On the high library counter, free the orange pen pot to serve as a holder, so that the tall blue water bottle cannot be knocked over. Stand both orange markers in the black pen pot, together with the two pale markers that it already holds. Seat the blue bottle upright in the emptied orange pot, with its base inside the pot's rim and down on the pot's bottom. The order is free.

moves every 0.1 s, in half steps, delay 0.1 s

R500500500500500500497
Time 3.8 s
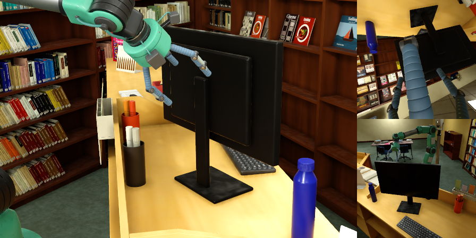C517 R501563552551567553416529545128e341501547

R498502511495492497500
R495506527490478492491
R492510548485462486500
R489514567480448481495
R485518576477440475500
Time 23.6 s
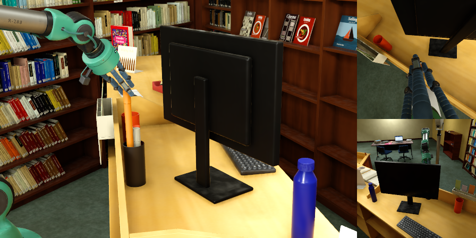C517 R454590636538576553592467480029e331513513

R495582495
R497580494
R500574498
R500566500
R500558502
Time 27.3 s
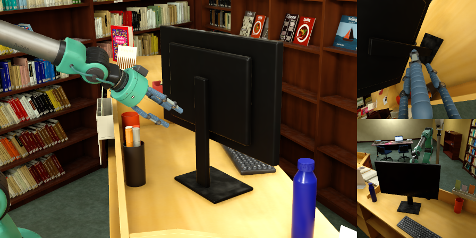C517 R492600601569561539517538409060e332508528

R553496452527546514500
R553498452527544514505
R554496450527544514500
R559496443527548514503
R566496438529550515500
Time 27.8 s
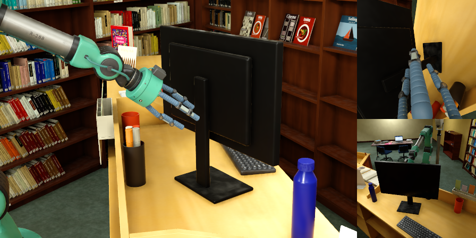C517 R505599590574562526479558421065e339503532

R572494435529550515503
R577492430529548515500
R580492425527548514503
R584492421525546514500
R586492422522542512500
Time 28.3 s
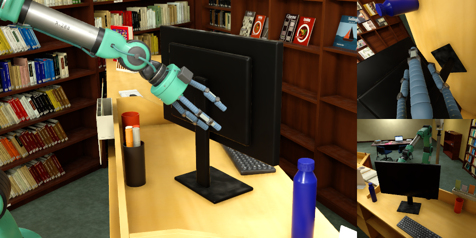C517 R526597570572569510439569461074e358500540

R588492422520536511500
R586492422515532507503
R586492422513526506500
R586492424511520504500
R586490424507514503500
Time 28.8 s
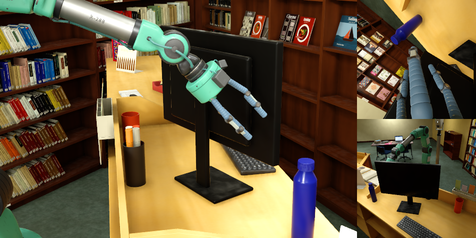C517 R549595550567575503426567493077e380501541

R586492424502510502500
R580506435
R573526451500502498500
R556538472
R537542490
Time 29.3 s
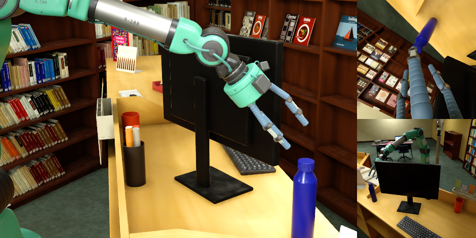C517 R568596534565576502424565499077e397504539

R518530499
R506514501
hold
hold
R500502502
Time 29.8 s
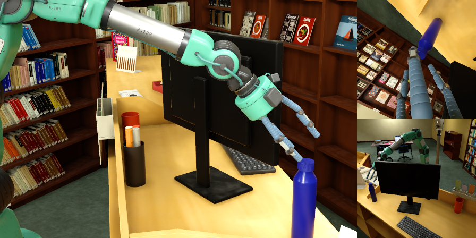C517 R573602533566575501425566499077e404506538

R504514501
R511528502
R516538501
R516540501
R518530501
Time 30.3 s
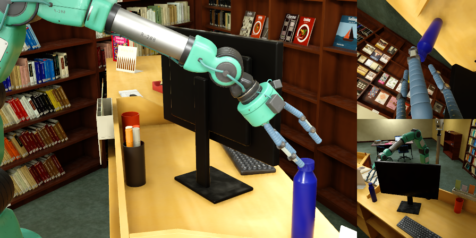C517 R576609533566575501425566499077e408508538

R518520501500500500460
R514510502500500500460
R508502501500500498460
R504498499500500498461
R502500500500500500500
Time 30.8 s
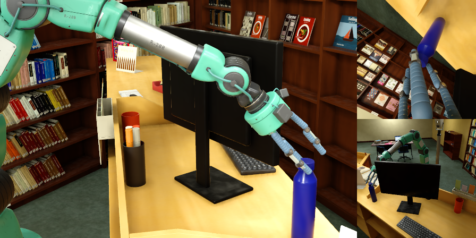C517 R579612533566575501425566499049e412510538

hold
hold
hold
hold
hold
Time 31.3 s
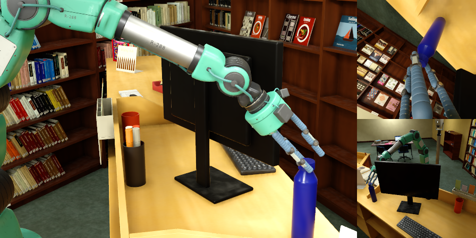C517 R580612533566575501425566499047e412510538

hold
hold
hold
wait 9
R500474500
R500446500
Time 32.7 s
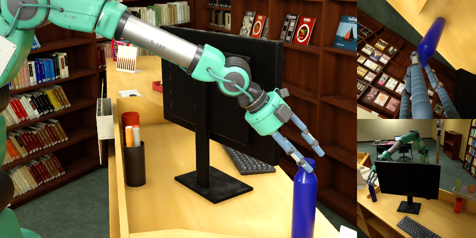C517 R580612533566575501425566499047e412510538

R500410500
R498392500
R500382500
R498382500
R492382503
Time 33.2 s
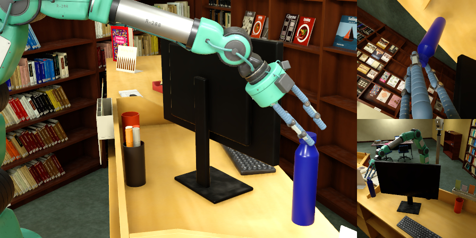C517 R580591533566575501425566499047e407507538

R484386511500496498500
R465392522500492498500
R449406533500490500500
R431426546500486500500
R418442555502482500500
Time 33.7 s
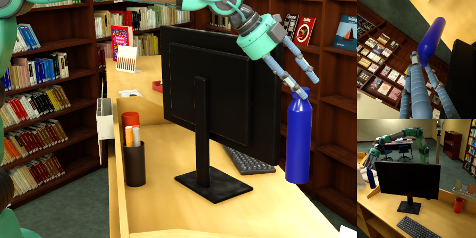C517 R571561539566575505425566494047e393501540

R409460558502480502500
R407470563500478502500
R408476567500478502500
R406478569500478502500
R408480569500478502500
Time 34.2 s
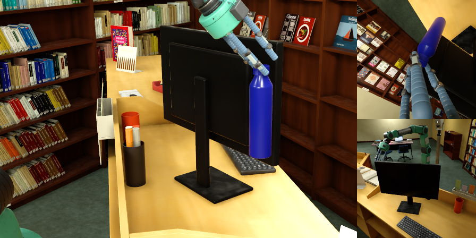C517 R547552555564575517428566481047e370498541

R411482572500478502500
R413484574502478502500
R414484578502476502500
R414484580500476502500
R419486581500476502500
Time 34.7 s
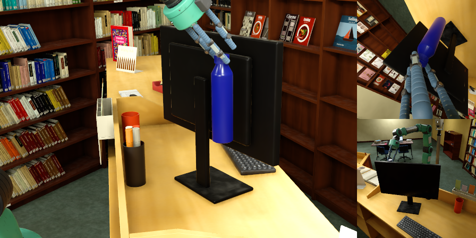C517 R524548575560575529433566467047e352499539

R419488583502476502500
R421490585502476502500
R424492586500476502500
R426492590500476502500
R427494592502476502500
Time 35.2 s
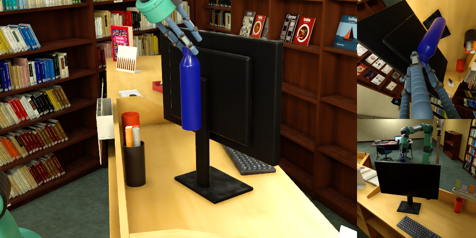C517 R503546598553575540441566453047e341500534

R429496593502476502500
R433496595502476502500
R435498596502474502500
R436500598502474502500
R440502600502476502500
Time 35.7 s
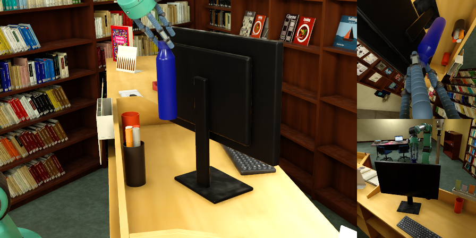C517 R487545620544576549450566443047e339501529

R442502601502476502500
R445504603502476502500
R447504603502476500500
R449506604502476500500
R451508606502476502500
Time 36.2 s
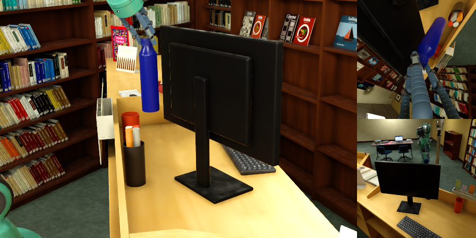C517 R470546650532576557465565433047e348500528

R454510607502476502500
R456510607502476502500
R460512606502476502500
R462514608502476502500
R462514610502478502500
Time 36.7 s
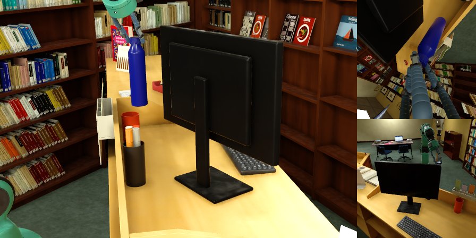C517 R458549678519576562479565427047e360498538

R464516610502478502500
R468516611504478499500
R470518611504478499500
R472518610502478502500
R474522610502480502500
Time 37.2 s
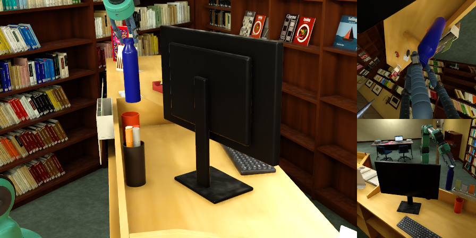C517 R449554707506576565494565425047e373500556

R478528607502480502500
R479542591502482500500
R486558569502488500500
R493560540502494502500
R496546515
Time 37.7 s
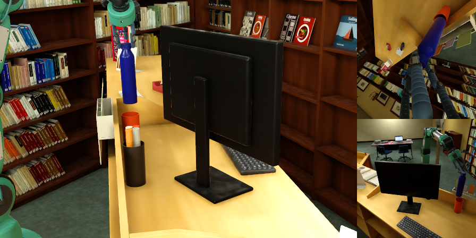C517 R444563729497576565504565424047e381503571

R500524502502498500500
hold
R500500500
hold
hold
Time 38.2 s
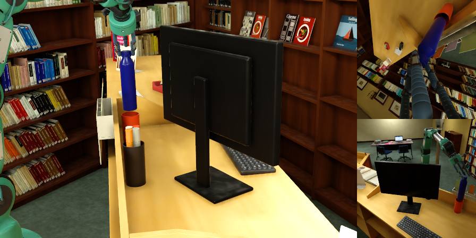C517 R444570731496575566505566425047e382504573

hold
hold
hold
hold
R501506494
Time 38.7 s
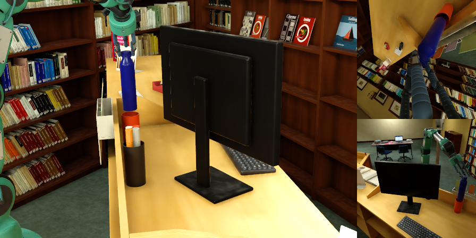C517 R444570731496575566505566425047e382504573

R501516492498500500500
R501524494
R500528498
R500542498
R500556498
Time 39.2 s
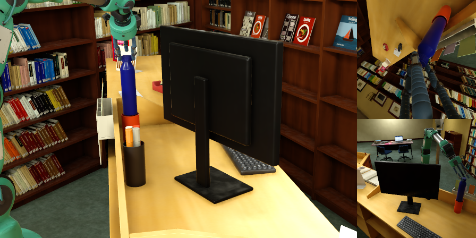C517 R444575730495576565505565425047e382505573

R500570498
R500574500
R500578498
R500578498
R499570496
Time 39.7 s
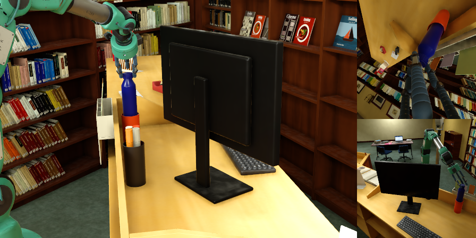C517 R444597731495575565505566425047e384507577

R500556498
R500540498
R500528498
R500518498
R500516498
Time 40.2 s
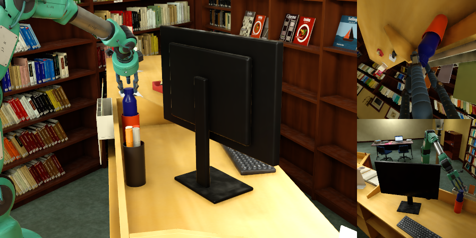C517 R444609730495576565505566425047e386509579

hold
hold
hold
R500498500
R500498500500500500519
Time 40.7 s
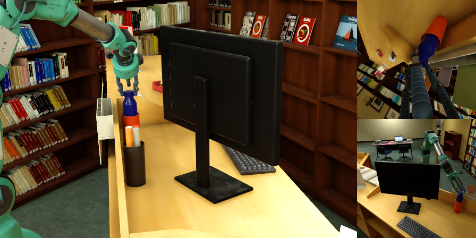C517 R444611730495576565505566425047e386510580

hold
hold
hold
hold
hold
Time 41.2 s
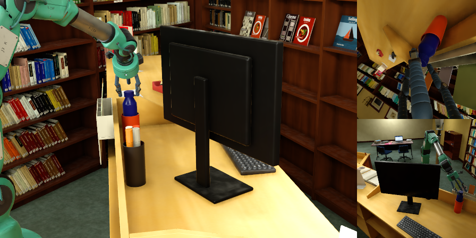C517 R444611730495575565505566425066e386510580

R499496496
R502478486
R501454473500500500510
R501428461
R502414455500500500526
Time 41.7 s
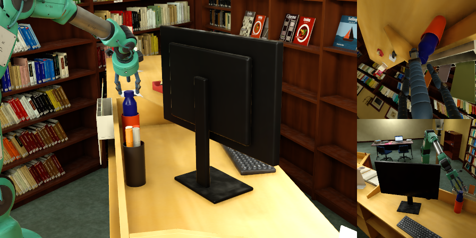C517 R444604726496575566505566425066e383507574

R504408455
R503412457498500500513
R503432469498500500500
R501456480
R502480489
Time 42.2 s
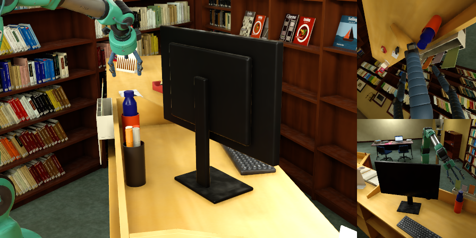C517 R445584717496575566505566425100e378503564

hold
R500498502
hold
hold
hold
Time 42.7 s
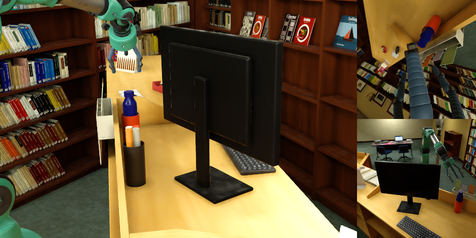C517 R445582715496575565505566425100e378503563

hold
hold
hold
hold
hold
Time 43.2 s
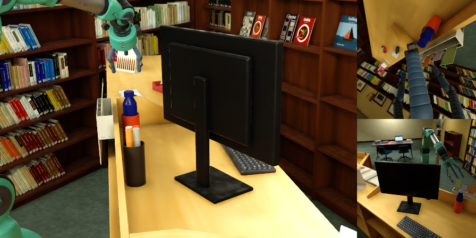C517 R445582715496575565505566425100e378503563

hold
hold
hold
hold
hold
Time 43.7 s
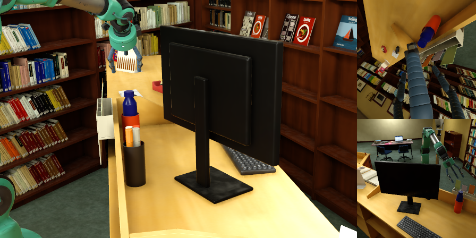C517 R445582715496575565505566425100e378503563

done
